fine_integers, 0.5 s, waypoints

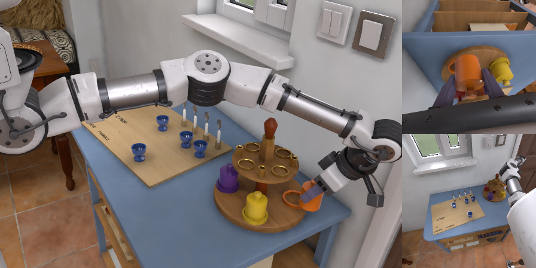R 745 -341 104, -1 50 -87, -100 -2 0, 49. Base. Camera 96 -630 644, 59 62 -51, 73 -68 3
74540,-34143,10383,-19526,19117,5198,4879,0,0,0

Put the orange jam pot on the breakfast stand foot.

77853,-28491,7583,-19891,18807,5295,3842,12,-24,-1
